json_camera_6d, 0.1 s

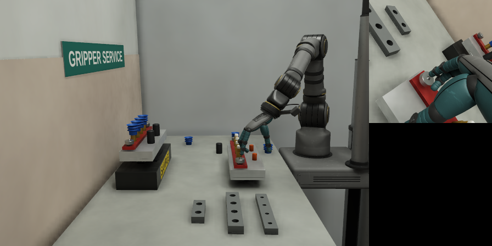R 216 82 1083, 3 98 19, -98 6 -16, 66, tips 13 -5 105, 18 84 106, 4 63 102. Base. Camera 413, -3 -98 -20
{"arm": {"position": [0.216, 0.082, 1.083], "rotation": [0.173, 0.184, -0.968, -0.984, 0.065, -0.164], "gripper": 0.066, "thumb": [0.013, -0.005, 0.105], "index": [0.018, 0.084, 0.106], "middle": [0.004, 0.063, 0.102]}, "base": [0.000, 0.000, 0.000]}

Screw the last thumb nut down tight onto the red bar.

{"arm": {"position": [0.216, 0.082, 1.083], "rotation": [0.173, 0.184, -0.968, -0.984, 0.065, -0.163], "gripper": 0.081, "thumb": [0.013, -0.011, 0.103], "index": [0.020, 0.090, 0.104], "middle": [0.005, 0.089, 0.105]}, "base": [0.000, 0.000, 0.000]}
